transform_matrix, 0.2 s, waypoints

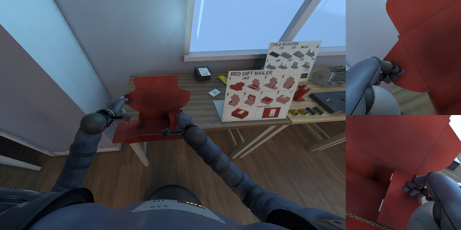R 457 13 879, 21 23 -95, 97 8 23, 86, tips 15 -4 124, 21 97 125, 4 98 125, -13 98 121, -27 97 106. L 485 266 949, 40 -11 -91, -91 -15 -38, 90, tips 15 6 125, 21 -99 126, 4 -99 126, -13 -100 122, -28 -99 105. Base. Head 5 52. Camera 121 7 1404, 62 5 -79, 9 -100 0
right matrix: -0.131 0.969 0.208 0.457 0.970 0.082 0.227 0.013 0.203 0.231 -0.951 0.879; gripper: 0.086; thumb: 0.015 -0.004 0.124; index: 0.021 0.097 0.125; middle: 0.004 0.098 0.125; ring: -0.013 0.098 0.121; little: -0.027 0.097 0.106
left matrix: 0.097 -0.914 0.395 0.485 -0.982 -0.152 -0.111 0.266 0.161 -0.377 -0.912 0.949; gripper: 0.090; thumb: 0.015 0.006 0.125; index: 0.021 -0.099 0.126; middle: 0.004 -0.099 0.126; ring: -0.013 -0.100 0.122; little: -0.028 -0.099 0.105
base: 0.000 0.000 0.000
head: 0.088 0.906

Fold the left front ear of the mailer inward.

right matrix: -0.123 0.981 0.152 0.456 0.970 0.086 0.228 0.012 0.210 0.176 -0.962 0.864; gripper: 0.085; middle: 0.002 0.095 0.126; ring: -0.012 0.095 0.122; little: -0.027 0.098 0.106
left matrix: 0.097 -0.914 0.394 0.507 -0.982 -0.152 -0.111 0.269 0.161 -0.376 -0.913 0.947; ring: -0.013 -0.099 0.122; little: -0.028 -0.100 0.105
